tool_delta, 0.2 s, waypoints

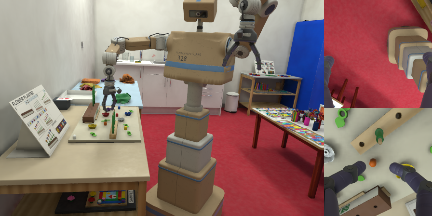R -299 428 1431, -1 100 0, -51 0 -86, 34, tips 0 -26 146, 0 25 146. L 344 87 1050, 0 100 0, -85 0 53, 126, tips 0 75 146, 0 -74 147. Base. Camera 562, 1 27 96, 100 -5 0

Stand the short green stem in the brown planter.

R534502521500500491501t500499500i500500500 L500500500 B500500500
